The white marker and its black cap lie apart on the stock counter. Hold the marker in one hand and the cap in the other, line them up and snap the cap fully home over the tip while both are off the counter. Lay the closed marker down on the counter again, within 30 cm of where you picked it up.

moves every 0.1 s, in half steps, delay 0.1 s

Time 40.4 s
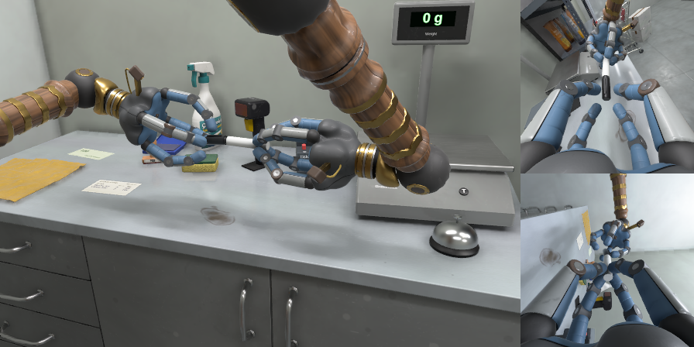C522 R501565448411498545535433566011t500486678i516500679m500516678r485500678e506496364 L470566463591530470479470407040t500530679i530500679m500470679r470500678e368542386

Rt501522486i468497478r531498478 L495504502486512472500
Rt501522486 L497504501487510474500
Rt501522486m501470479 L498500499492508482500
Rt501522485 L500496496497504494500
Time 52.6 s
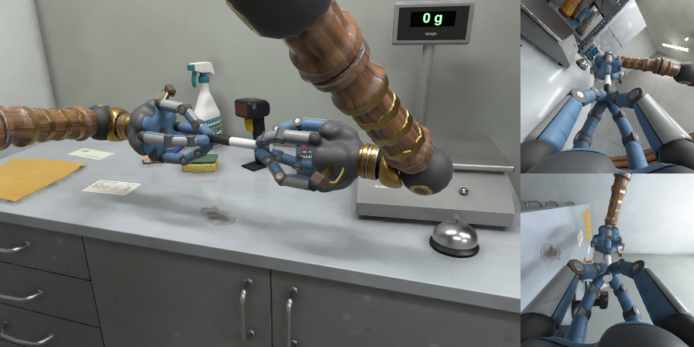C522 R502565447411499546532428561011t500486678i515501678m498516678r484499678e506496363 L472565463589502455506400507001t500509676i513499678m500488678r487499678e378531399

L519498483471500516500
L519498483476500514500
hold
hold
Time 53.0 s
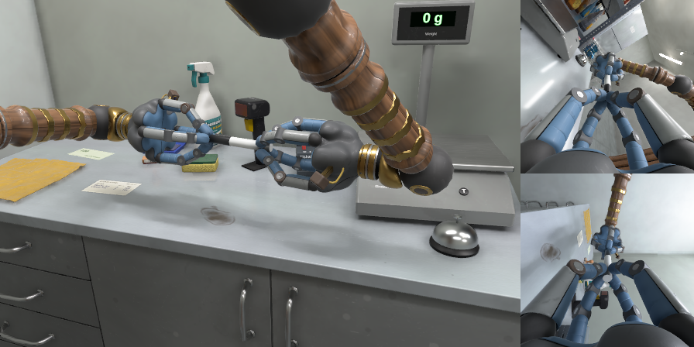C522 R502565447411499546532428561011t500486678i515501678m498516678r484499678e506496363 L472565463589502455513403521001t500509676i513499678m501488678r487499678e376531399

hold
L519500483482502511500
R479494504503498499500 L519500483470502517500
L519500483479502513500i498501499
hold
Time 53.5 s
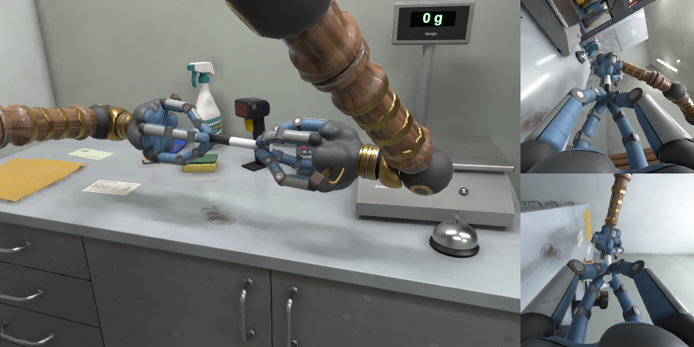C522 R502565447411499545532428561011t500486678i515501678m498516678r484499678e505496363 L472565463589503455519407533001t500509676i513499678m501488678r487499678e376530399

hold
L520500484482502511500
L520500484467502518500
L519500483477502512500
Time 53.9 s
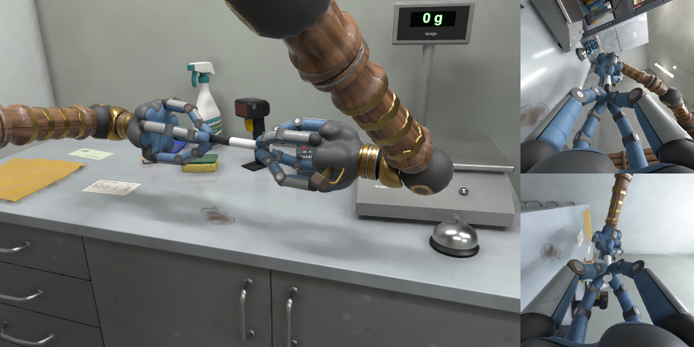C522 R502565447411499545532427561011t500486678i515501678m498516678r484499678e505496363 L472565463589503455524412541001t500509676i513499678m501488678r487499678e377530400

hold
hold
hold
L519498486482500511500
